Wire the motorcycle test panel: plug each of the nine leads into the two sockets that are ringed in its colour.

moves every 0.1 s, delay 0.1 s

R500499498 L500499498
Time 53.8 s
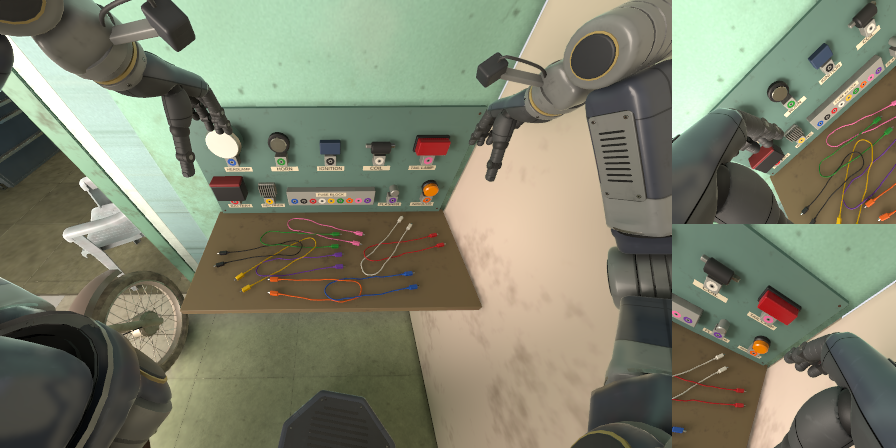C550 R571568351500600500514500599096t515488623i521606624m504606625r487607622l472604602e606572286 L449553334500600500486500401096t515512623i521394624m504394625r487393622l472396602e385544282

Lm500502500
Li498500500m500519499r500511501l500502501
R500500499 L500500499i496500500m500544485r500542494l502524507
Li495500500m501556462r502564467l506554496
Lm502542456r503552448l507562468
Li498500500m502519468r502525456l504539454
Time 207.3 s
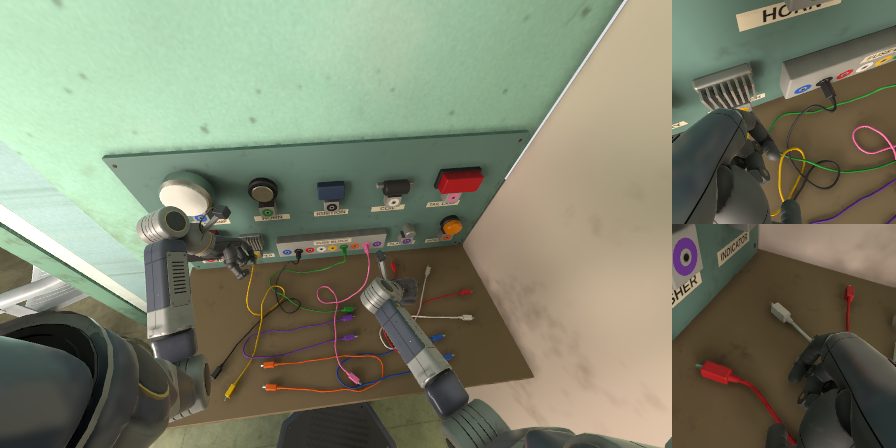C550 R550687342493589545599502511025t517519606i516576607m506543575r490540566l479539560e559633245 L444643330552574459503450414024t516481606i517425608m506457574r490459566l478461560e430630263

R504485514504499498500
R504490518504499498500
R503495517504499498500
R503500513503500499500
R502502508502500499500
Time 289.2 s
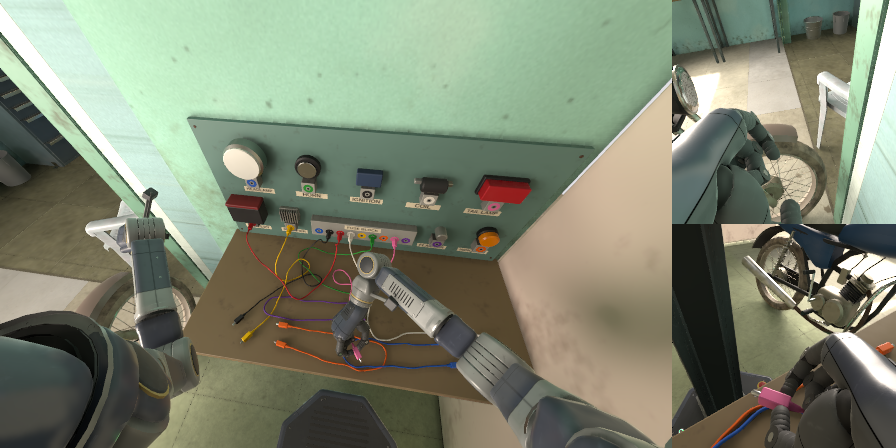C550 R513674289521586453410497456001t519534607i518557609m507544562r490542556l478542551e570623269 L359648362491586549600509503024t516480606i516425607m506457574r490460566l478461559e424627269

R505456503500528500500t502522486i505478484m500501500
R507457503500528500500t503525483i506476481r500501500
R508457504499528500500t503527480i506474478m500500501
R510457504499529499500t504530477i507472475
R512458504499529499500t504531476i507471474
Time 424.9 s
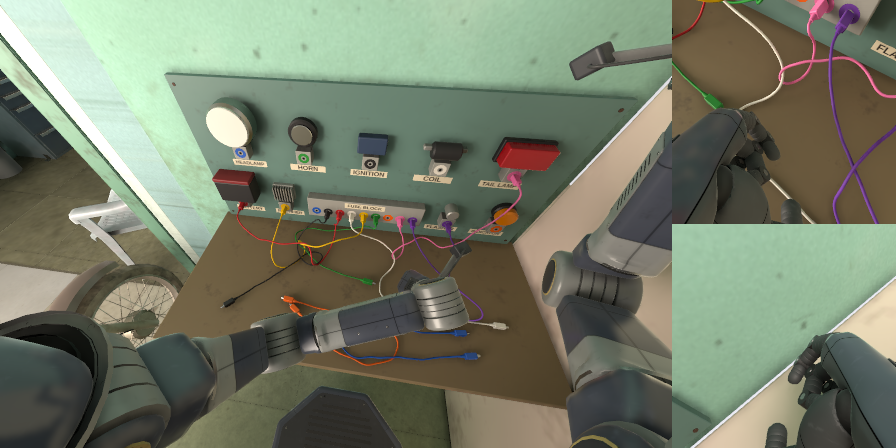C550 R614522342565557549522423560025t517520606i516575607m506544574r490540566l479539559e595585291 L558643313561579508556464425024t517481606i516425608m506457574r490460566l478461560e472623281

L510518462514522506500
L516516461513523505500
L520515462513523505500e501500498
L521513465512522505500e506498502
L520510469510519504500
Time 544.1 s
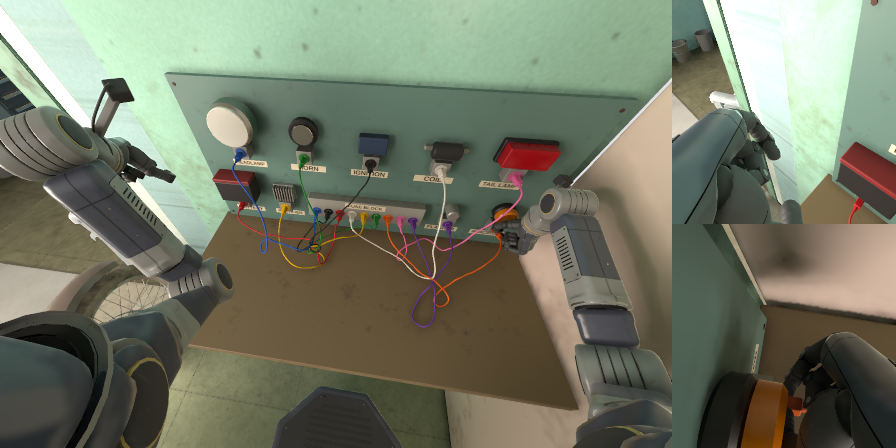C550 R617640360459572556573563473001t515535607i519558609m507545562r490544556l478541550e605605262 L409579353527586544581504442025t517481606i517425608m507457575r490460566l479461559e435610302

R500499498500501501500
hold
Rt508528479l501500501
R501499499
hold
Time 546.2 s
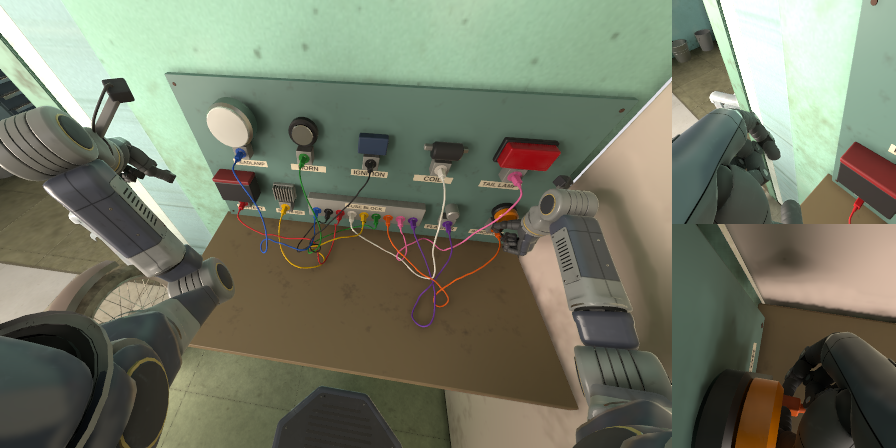C550 R616640359459571557572563473002t517534607i519557609m507545562r490544556l478541551e605606262 L409579353527586544581504442025t517481606i517425608m507457575r490460566l479461559e435610302

Rt500498500i500503500
Rt500497500i500504500
Rt501495500i500504499
Rt501488501i499511499m500499505r500498503l500500503
Rt499484500i498514499m500499506r500499503l500499503
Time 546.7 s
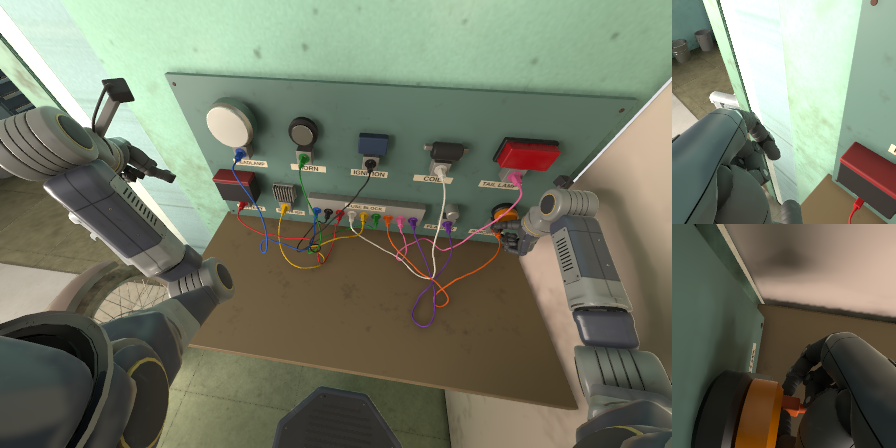C550 R616640359459571557572563473007t516531607i518561609m507545562r490544556l478541551e605606262 L409579353527586544581504442025t517481606i517425608m507457575r490460566l479461559e435610302

Rt499483498m500500506r500499505l501498506
Rt500488497i499506499m500500506r500499503l500499504
Rt501497499m500500505r500497504l500500503
Rt501504499m500499505r500498504l500500502
Rt501505499
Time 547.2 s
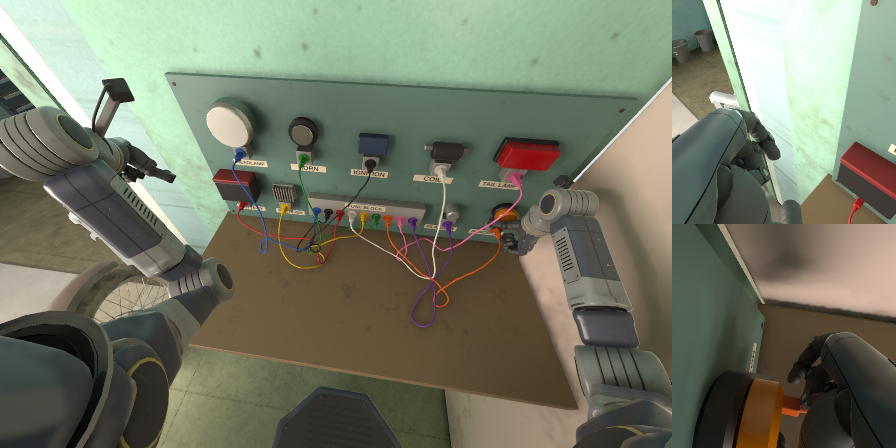C550 R616640359459571557572563473031t516514607i516575608m507544571r490541562l478540557e605606262 L409579353527586544581504442025t517481606i517425608m507457575r490460566l479461559e435610302

R500499497t501504499
R502499495r500500502l500500501
R503498490t502502500
R503496485t501501500
R504493478t499500500
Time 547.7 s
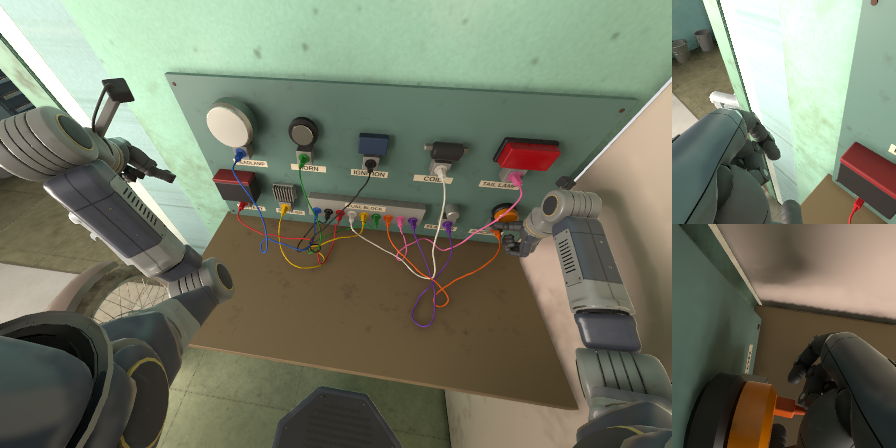C550 R617640357459571557572563473025t517519606i516575608m507544574r490540566l478540559e605607261 L409579353527586544581504442025t517481606i517425608m507457575r490460566l479461559e435610302

R504489472500499499500l501499501
R501485468500498497500
R496483466501497495500e501508475
R488482466502496492500e498509474
R482482466502496491500e494511475
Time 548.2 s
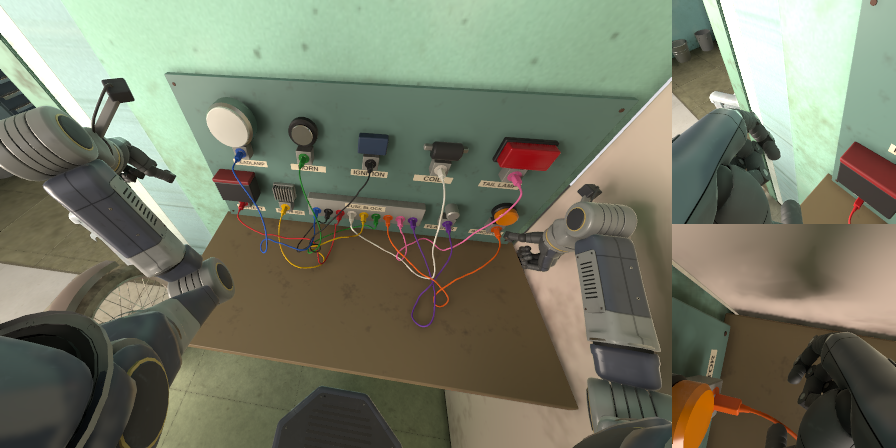C550 R618634343461573556576560475025t517519606i516575608m507544574r490540566l479539560e606611249 L409579353527586544581504442025t517481606i517425608m507457575r490460566l479461559e435610302

R477482467502495490500e492511478
R475483469501495490500
R476485473501496491500
R479488477501496492500
R485491483501497495500
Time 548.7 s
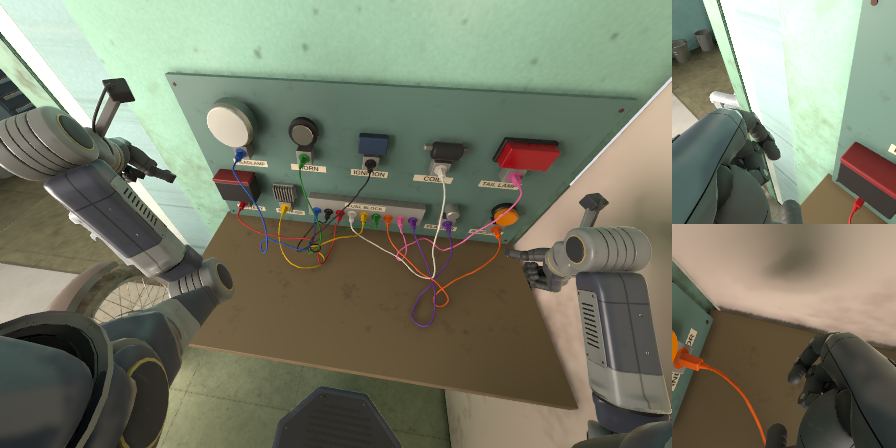C550 R607625326470577556587546483025t517519606i516575608m507544574r490540566l479539560e601617237 L409579353527586544581504442025t517481606i517425608m507457575r490460566l479461559e435610302

R491494489501498497500
R495497494
hold
hold
hold
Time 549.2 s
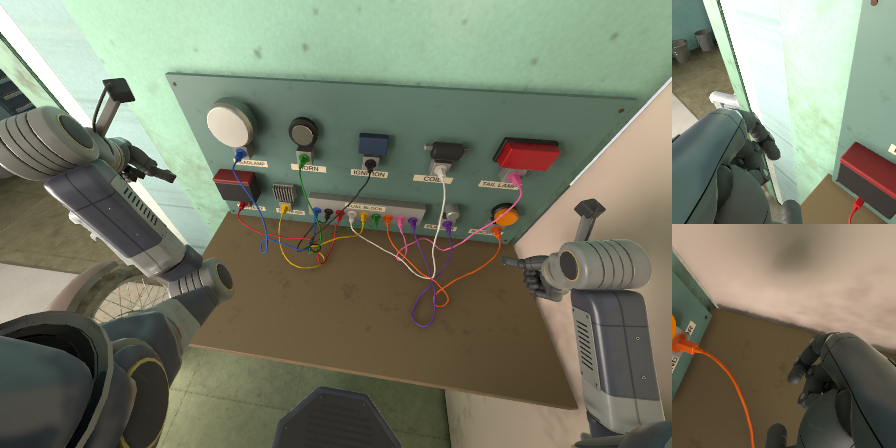C550 R602622321473578556590541486025t517519606i516575608m507544574r490540566l479539560e599619235 L409580353527586544581504442025t517481606i517425608m507457575r490460566l479461559e435610302

hold
hold
hold
hold
hold
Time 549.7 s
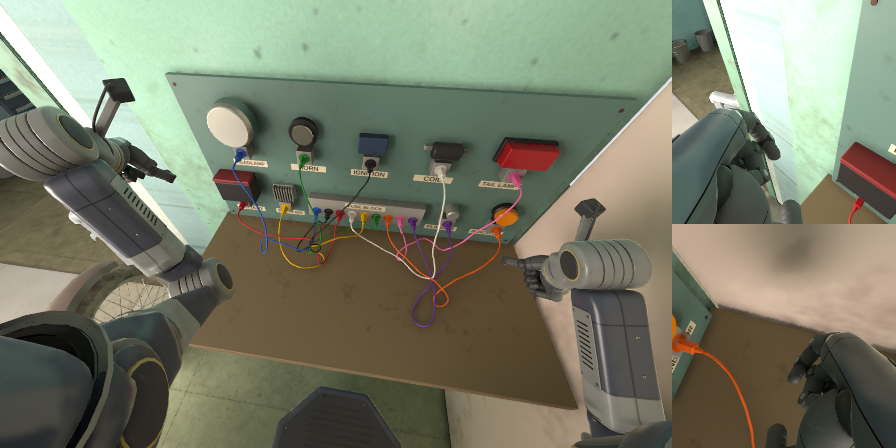C550 R603622321473578556590541487025t517519606i516575608m507544574r490540566l479539560e599619235 L409580353527586544581504442025t517481606i517425608m507457575r490460566l479461559e435610302

hold
hold
hold
hold
hold
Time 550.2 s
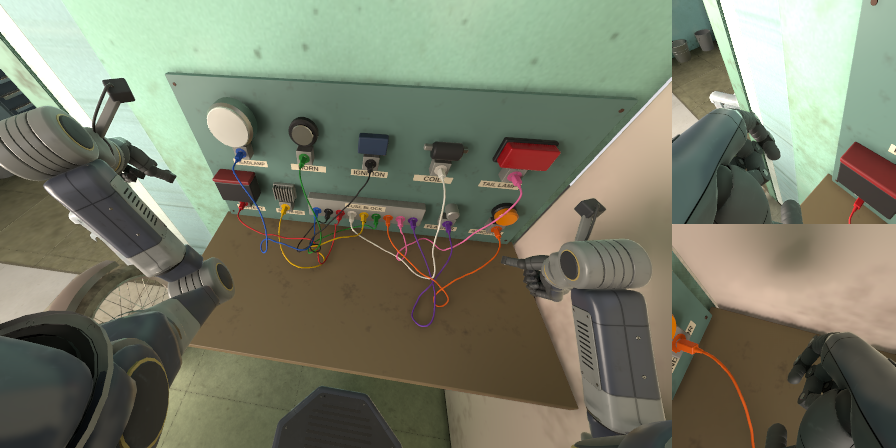C550 R603622321473578556590541487025t517519606i516575608m507544574r490540566l479539560e599619235 L409580353527586544581504442025t517481606i517425608m507457575r490460566l479461559e435610302

done
